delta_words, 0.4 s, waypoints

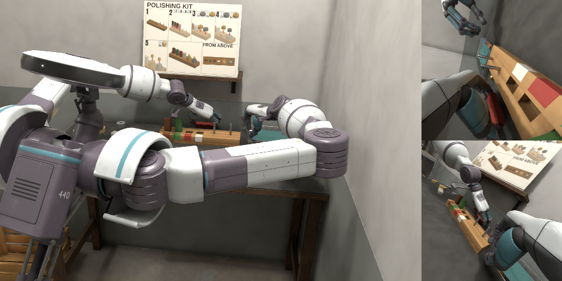R 181 673 1544, -18 93 33, -44 -38 82, 25, tips 21 35 153, 30 80 155, 5 81 154. L -10 730 1749, 7 78 62, -99 -1 12, 82, tips 21 -7 153, 31 -112 154, 6 -107 154. Base. Camera 1582, 1 43 91, 100 -3 0

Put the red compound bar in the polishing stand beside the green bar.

R right 0t500500500m501501500 L up 22 near 1 tipaway 4 tipright 1 close 15t502487500i499510501m500501500 B500500500
